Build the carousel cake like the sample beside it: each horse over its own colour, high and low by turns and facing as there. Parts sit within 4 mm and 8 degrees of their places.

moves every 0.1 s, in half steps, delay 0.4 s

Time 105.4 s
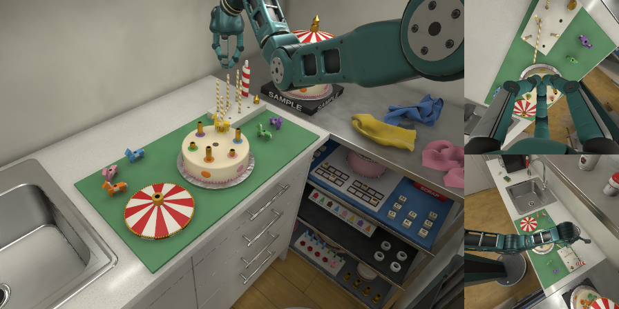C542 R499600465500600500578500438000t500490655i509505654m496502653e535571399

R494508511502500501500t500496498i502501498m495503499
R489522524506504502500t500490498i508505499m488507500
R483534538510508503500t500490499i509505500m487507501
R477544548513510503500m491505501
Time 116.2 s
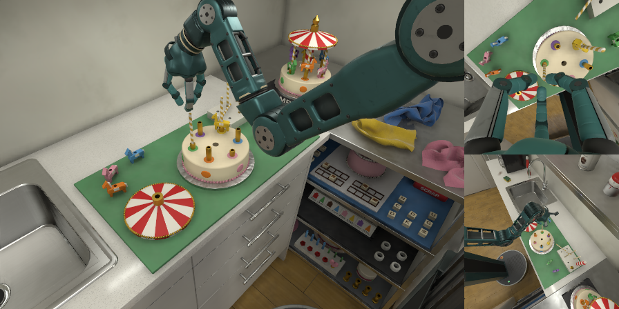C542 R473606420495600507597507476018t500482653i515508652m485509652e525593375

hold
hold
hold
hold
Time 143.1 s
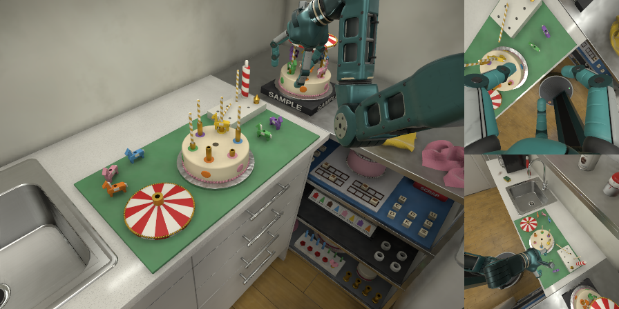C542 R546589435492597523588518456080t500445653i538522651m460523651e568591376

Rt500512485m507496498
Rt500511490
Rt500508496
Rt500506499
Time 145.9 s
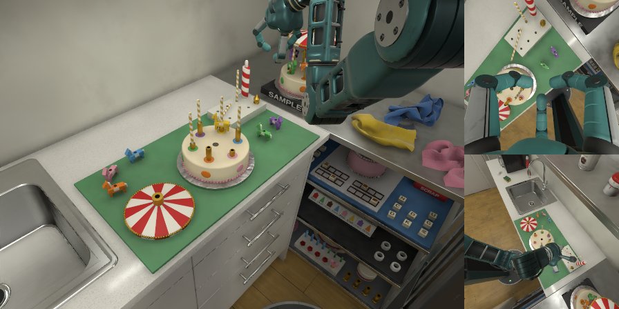C542 R532588453492596525588518456029t500476637i520511636m481511636e554591395

R498548499e500546497
R499542502e500542500
R499540502e500540503
R500542500e500544500
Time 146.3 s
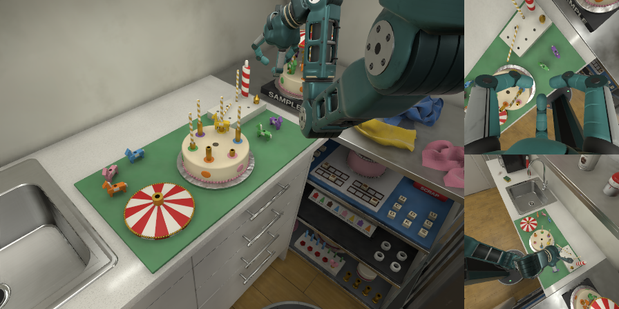C542 R532598453493597525588518456029t500476637i520511636m481511636e554600394

R501542498e500544500
R501542498e500542500
R500540500e500542503
R500544500e500544500
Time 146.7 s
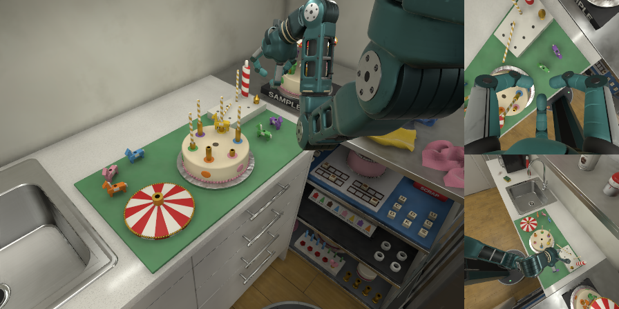C542 R532607454493597525588518456029t500476637i520511636m481511636e554609394

R500544500e500544500
R500542500e500542500
R500540500e499542502
R500534500e501538506
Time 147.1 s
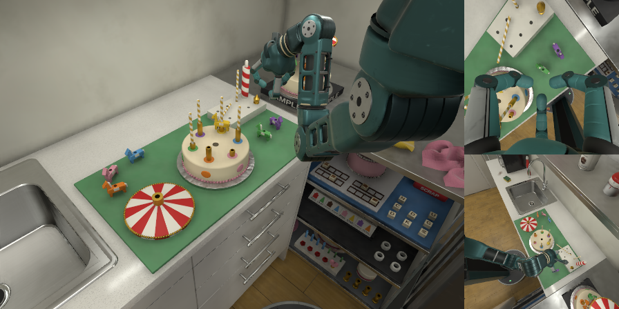C542 R532617453493597525588518456029t500476637i520511636m481511636e554618394

R500524500e499530507
R500510500
hold
hold
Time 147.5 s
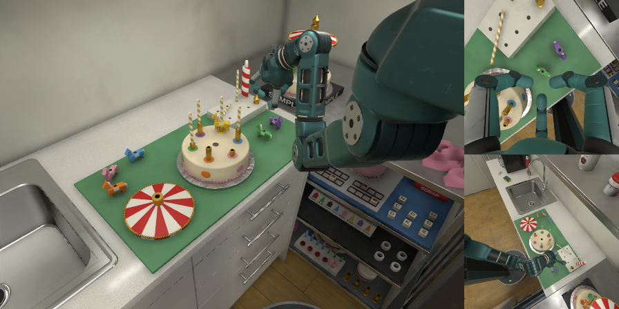C542 R532626453493597525588518456029t500476637i520511636m481511636e554627394

hold
hold
R492506507
R483512515498500499500
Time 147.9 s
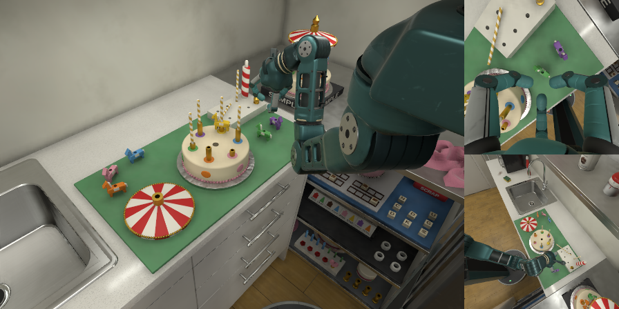C542 R532628453493597525588518456029t500476637i520511636m481511636e554630395

R466520530494496498500
R451528543490494497500
R434538560485492493500
R421546570481490492500
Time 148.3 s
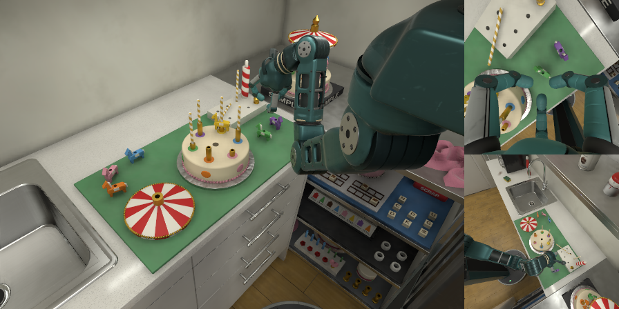C542 R531628454493597525588518456029t500476637i520511636m481511636e554630395

R419548574481490492500
R423546572482490494500
R433540562485492496500
R443532549487492497500
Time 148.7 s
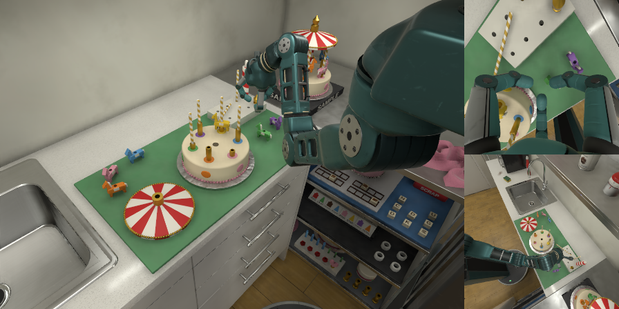C542 R520635464495599516590511459029t500476637i520511636m481511636e548626398

R459524536
R469518526497498500500
R481512518500500500500
R489506511
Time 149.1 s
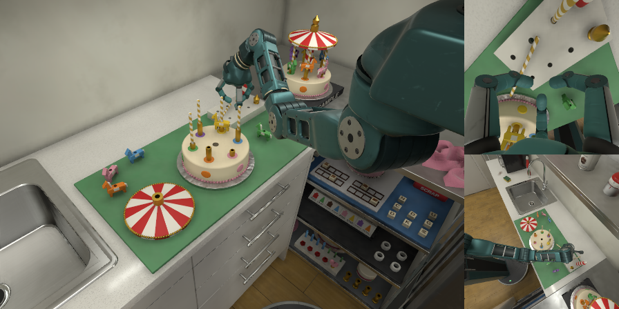C542 R506644477499600502593501464029t500476637i520511636m481511636e539611408

R495502506
hold
hold
hold
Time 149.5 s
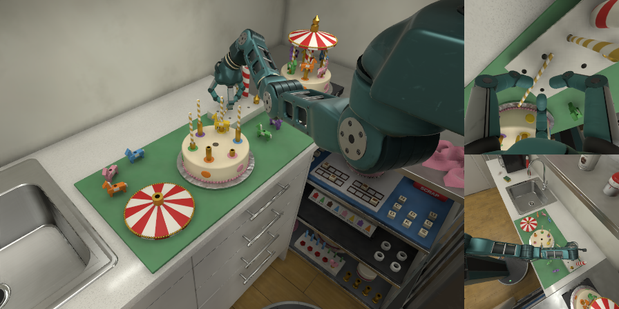C542 R500647481500600499594500465029t500476637i520511636m481511636e535600413

R501508498
R501518498503500500500
R502528501
R500532500
R500528500
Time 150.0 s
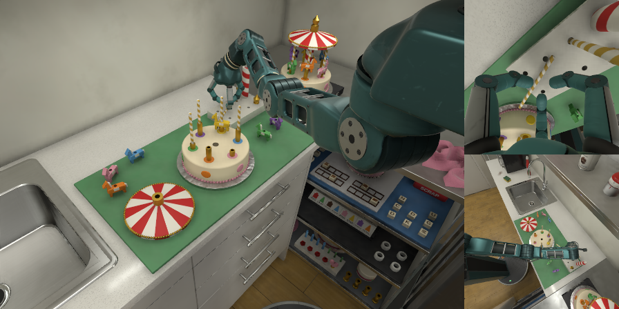C542 R500647482500600499594500465029t500476637i520511636m481511636e535599413

R500518500
R500506500
hold
hold
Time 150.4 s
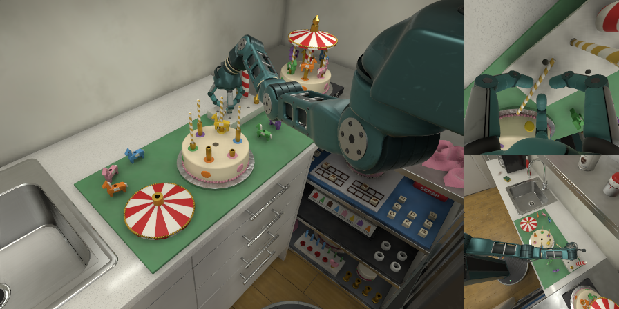C542 R500652482500600501594500465029t500476637i520511636m481511636e535601413

R500500500
hold
R500502500
R500502500
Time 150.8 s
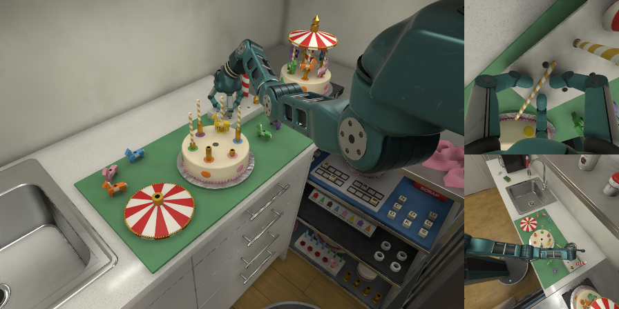C542 R500654482500600500594500465029t500476637i520511636m481511636e535602412

R500502500
R500502500t500503500i498499500m502499500
Rt500505500i496498500m504498500
Ri496498500
Rt500504500i496497500m504498500
Rt500504500i496497500m504498500
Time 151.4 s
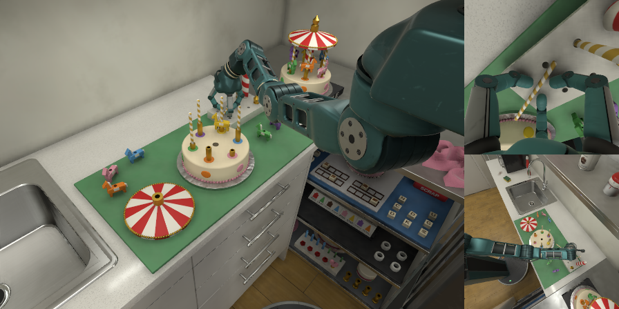C542 R500655482500600500594500465029t500476637i520511636m481511636e535602412

Rt500504500i496497500m504498500
Rt500504500i496497500m504498500
Rt500504500i496497500m504498500
Rt500505500i496497500m504498500
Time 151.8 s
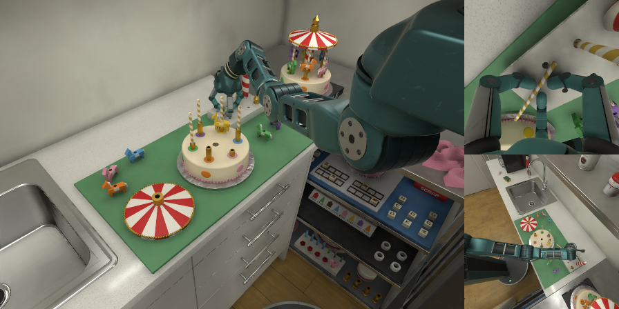C542 R500655482500600500594500465021t500481637i516509636m484509636e535602412

Rt500499500i495497500m505497500
R500502500t500499499i494497499m505497499
R500504500i494496499m506497499
Rt500503498i498499498m502499498
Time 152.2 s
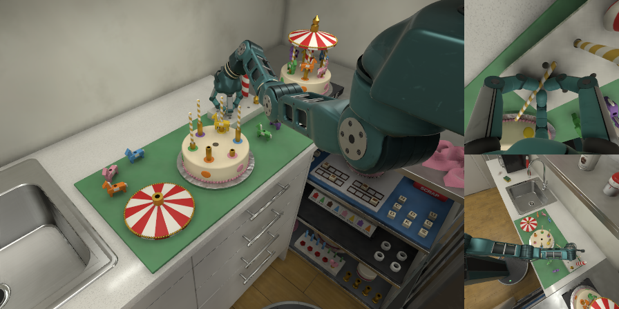C542 R500655482500600500594500465011t500486637i511507637m488507636e535602412

Rt500505497i496498496m504498496
Rt500506497i496497495
hold
Rt500505498
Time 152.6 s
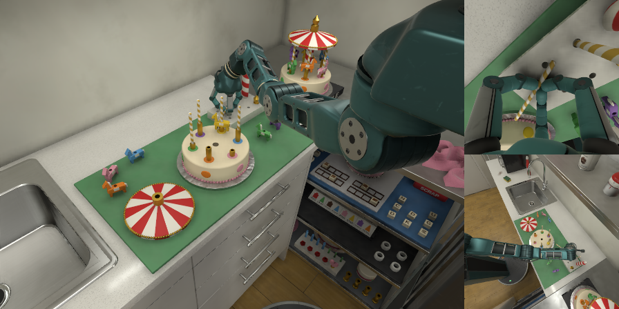C542 R500655482500600501594500465005t500485637i507504638m492505637e535602412

R499504502
hold
R498502499
hold
hold
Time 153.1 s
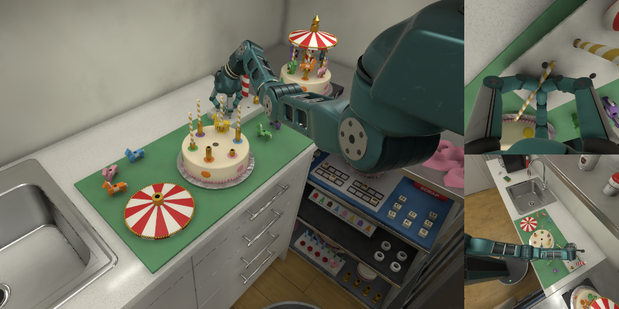C542 R500655482500600501594500465005t500485637i507504637m492504637e535602412

hold
hold
R499496502
R499488502
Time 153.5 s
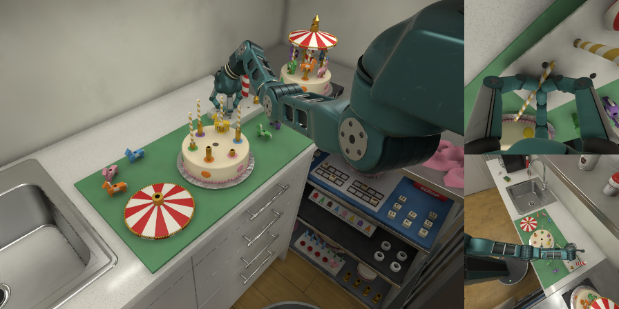C542 R500655482500600501594500465005t500485636i507504637m492504637e535602412

R499478502
R500470500
R500454497504500498500
R499438494508500493500
R494420488519502489500
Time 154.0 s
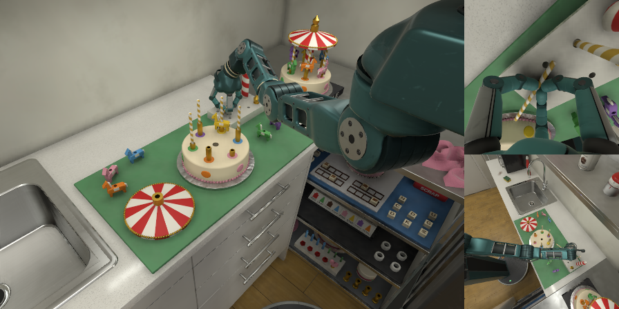C542 R500654482500600500594500465005t500485637i507504637m492504637e535601412

R490406477528502484500
R485400460540504478500
R481396444545504475500
R477402423550506473500
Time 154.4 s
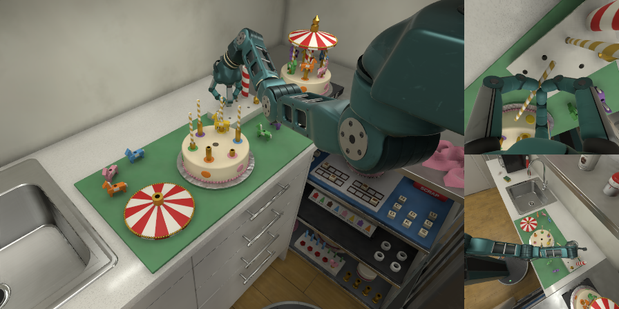C542 R500646482502600503594500465005t500485637i507504637m492504637e534602412

R474412408552506473500
R481424395555506472500
R493430390554506471500
R504434386554506471500
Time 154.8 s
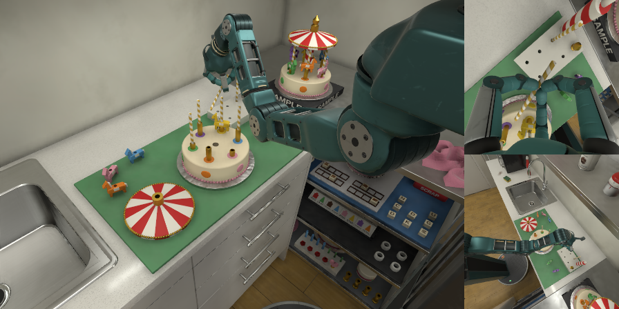C542 R497623474517593533592496462005t500485637i507504637m492504637e527611405

R512438385555504472500
R522446382555504472500
R529452383555504472500
R532468385554504474500
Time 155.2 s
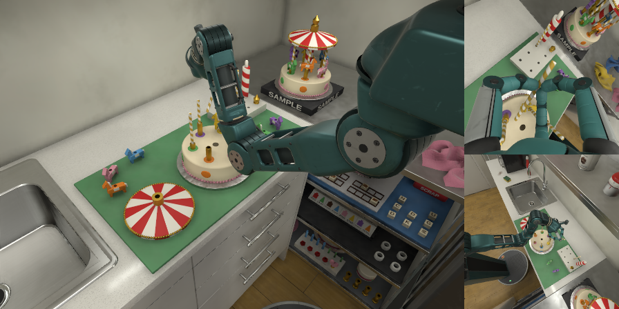C542 R495607453534570563590496457005t500485637i507504637m492504637e515622388

R532488388551504474500
R528520407545502479500
R520550429536502483500
R512564459523502487500
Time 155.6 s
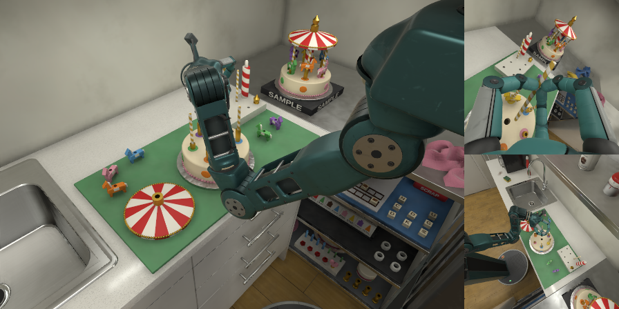C542 R499596433543539581589497454005t500485637i507504637m492504637e511634365

R505564481512500492500
R499548494505500497500
R498532499
R498516499
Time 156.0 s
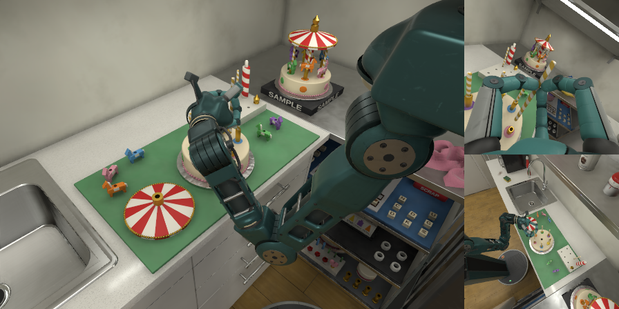C542 R505600413548504588588500452005t500485637i507504637m492504637e530648345

R500510500
R500508500
hold
hold
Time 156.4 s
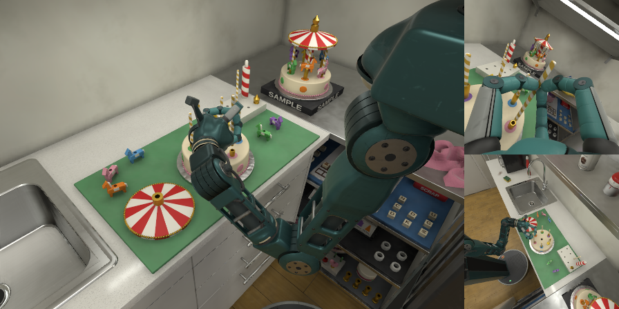C542 R505608411548500588588500452005t500485637i507504637m492504637e542651341

hold
R500504503
R502508504
R503512502
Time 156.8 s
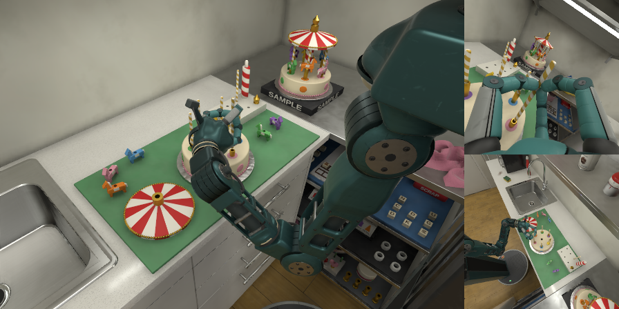C542 R505610411548500588588500452005t500485637i507504637m492504637e543652340

R502514501
R500514500
R500512500
R500516500
R500520500
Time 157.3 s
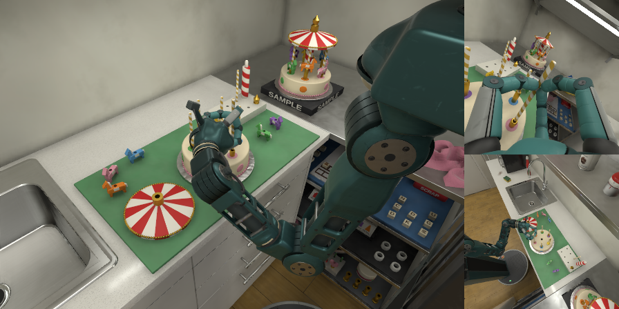C542 R506611412548500588588500452005t500485637i507504637m492504637e544652340

R502520501
R502518501
R500518500
R500518500
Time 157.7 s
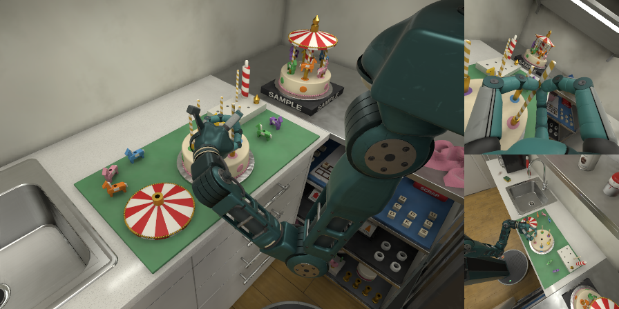C542 R506615412548500588588500452005t500485637i507504637m492504637e546652340

R500524500
R501530498502500501500
R501530498
R501524498502500501500
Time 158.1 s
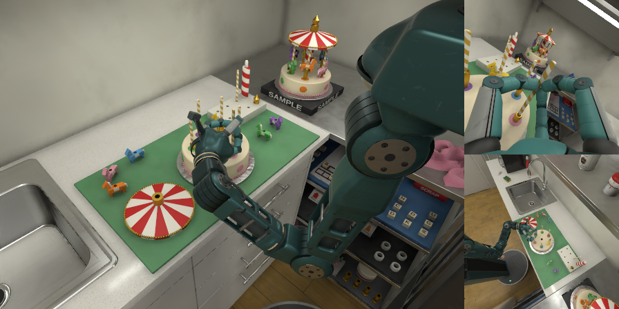C542 R506618412548500588588500452005t500485637i507504637m492504637e548652339

R500516500
R500510500
hold
R500504500
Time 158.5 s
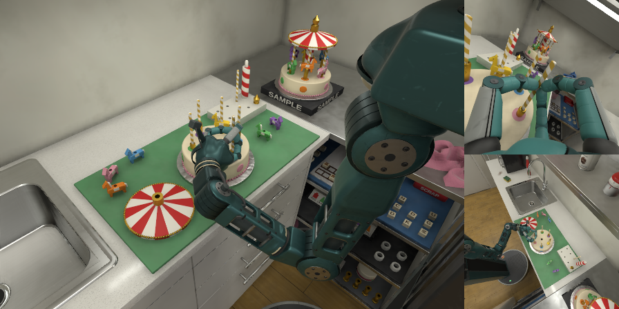C542 R506624412548500588588501452005t500485637i507504637m492504637e552653338

hold
R500502500
hold
hold
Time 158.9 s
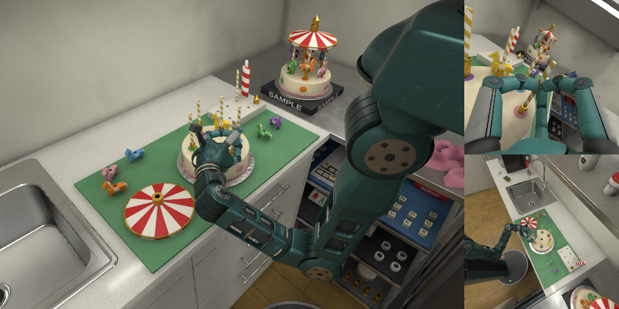C542 R506626412548500588588501452005t500485637i507504637m492504637e553653338

Rt500504498i497498497m503498497
Rt500501499i502501498m498501498
Rt500497499i507504499m493504499
Rt500496500i509505500m492505500
Ri508505501m493504501
Ri504502501
Rm499501500
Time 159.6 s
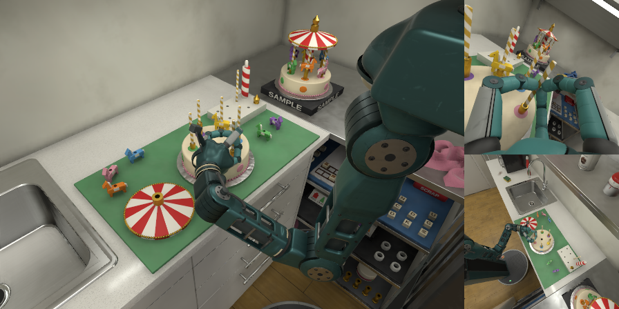C542 R506626412548500588588501452007t500485636i509505636m491505636e553653338

hold
Rt500497500i502501500m498501500
hold
hold
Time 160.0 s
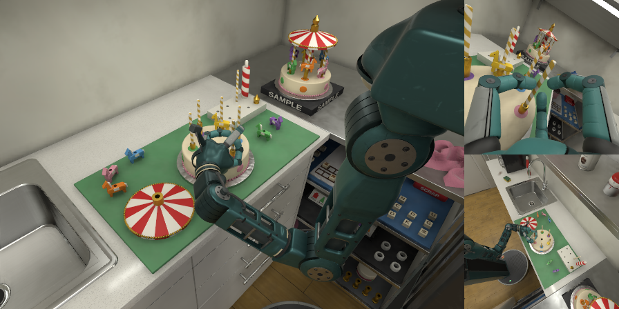C542 R506626412548500588588501452021t500481636i517510637m484509636e553653338

hold
R498500493
R492500484
R487500474
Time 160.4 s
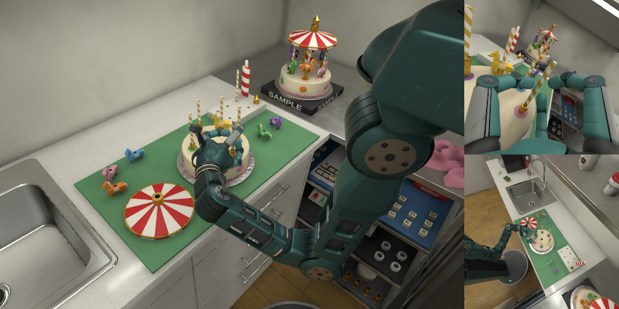C542 R506626412548500588588501452026t500478637i518511637m482511636e553653338

R482500468
R484494472
R490486484
R498484496
R502490501
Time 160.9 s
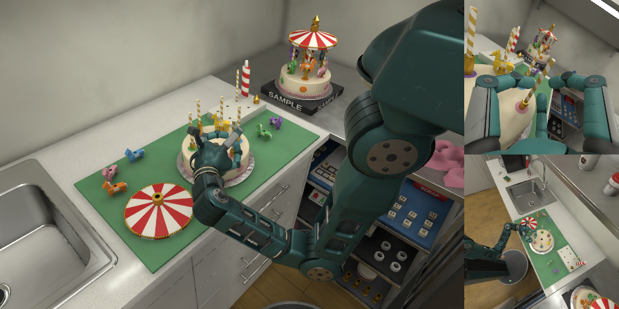C542 R505626409548500588588501452026t500478637i518511637m482511636e552653338

hold
hold
hold
Rt500498502i503501502m497501502
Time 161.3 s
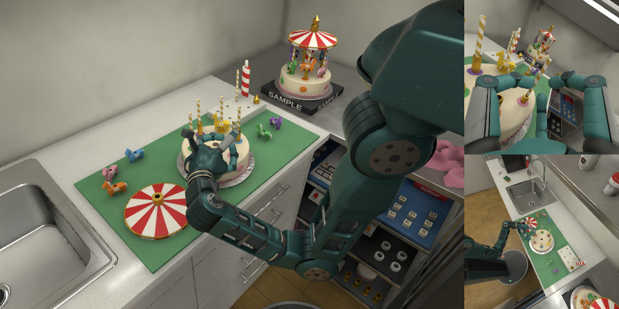C542 R502625405548500588588501452026t500478637i518511637m482511636e550652338

Rt500485511i514508511m486508511
Rt500465517i533519518m467519518
Rt500447513i546526513m454526513
Rt500457504i539523503m461523503
Rt500474498m477513498
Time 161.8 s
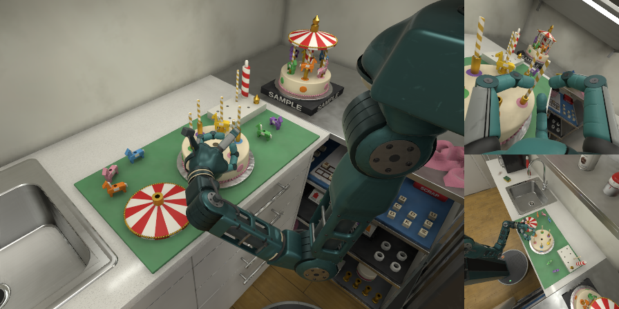C542 R503624405548500588588501452030t500476638i520512638m480512638e550652338

hold
hold
hold
hold
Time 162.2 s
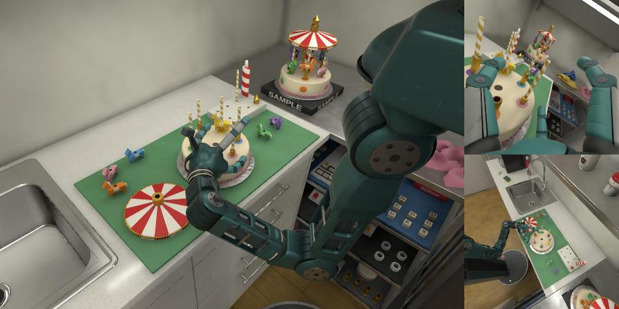C542 R503624405548500588588501452131t500426655i564537655m436537655e550652338

Rt500510500i495497500m505497500
Rt500513500i490494500m510494500
Rt500511500i490494500m509495500
Rt500507500i490494500m509495500
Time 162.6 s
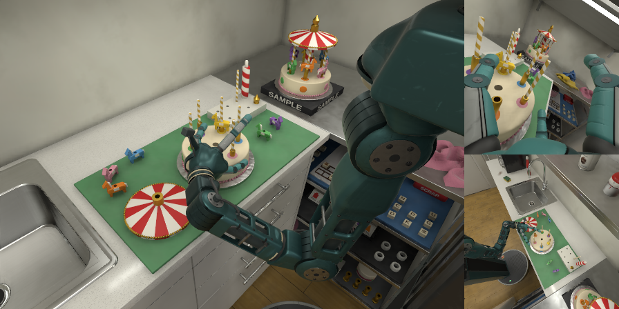C542 R503624405548500588588501452148t500416653i572542652m427542653e550652338

Rt500505500i490494500m509495500
Rt500504500i490494500m509495500
Rt500505500i490494500m509495500
Rt500507500i490494500m509495500
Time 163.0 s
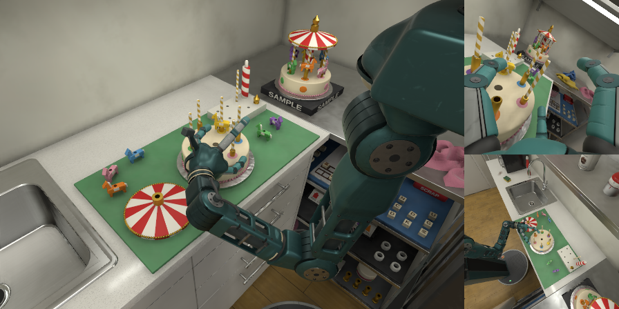C542 R503624405548500588588501452127t500429653i562536653m437536653e550652338

Rt500508500i490494500m509495500
Rt500508500i490494500m509495500
Rt500508500i490494500m510494500
Rt500508500i490494500m510494500
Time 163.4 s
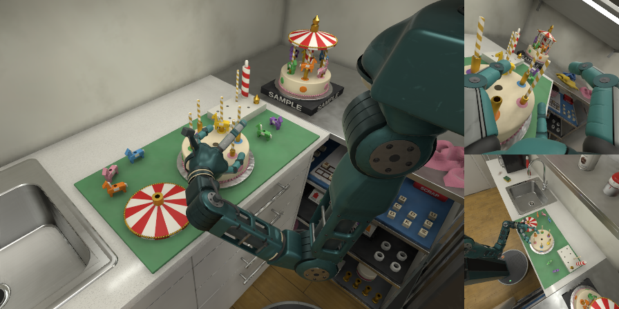C542 R503624405548500588588501452104t500436653i549529653m448530653e550652338

Rt500508500i490494500m510494500
Rt500510500i489494500m511494500
Rt500512500i490494500m511493500
Rt500513500i495497500m510494500
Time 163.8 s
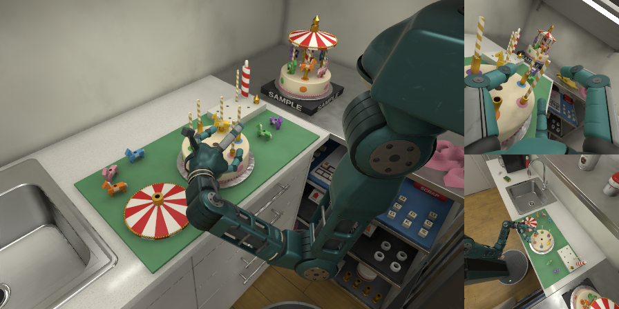C542 R503624405548500588588501452079t500446653i537521653m459523653e550652338

Rt500513499i497498499m506497499
Rt500507499
Rt500504499i493496498m507496498
Rt500502500i499500500m501500500
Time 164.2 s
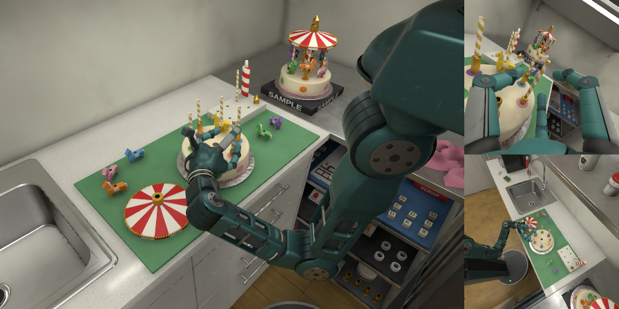C542 R503624405548500588588501452051t500459653i525514653m472516653e550652338

Rt500504501
Rt500504500
Rt500502499i497499499m503498499
Rt500501500i501500501m499500500
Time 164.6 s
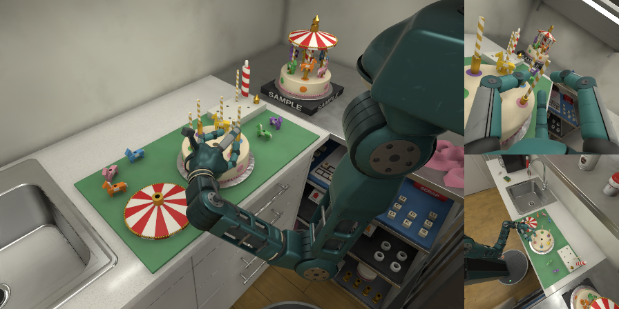C542 R503624405548500588588501452038t500469652i522513652m478513652e550652338

hold
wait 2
R491492498498500499500
R478486498494500495500
R454486500480498487500
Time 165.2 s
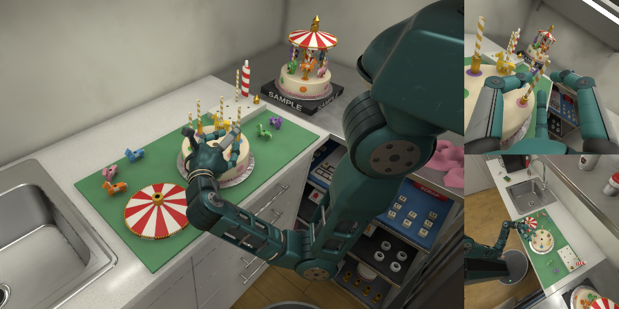C542 R503624405548500588588501452036t500473653i522513653m478513652e550652338

R432492499467492477500
R413498497459474468500
R404504496456456462500
R408508496462440457500
R417508498475432455500
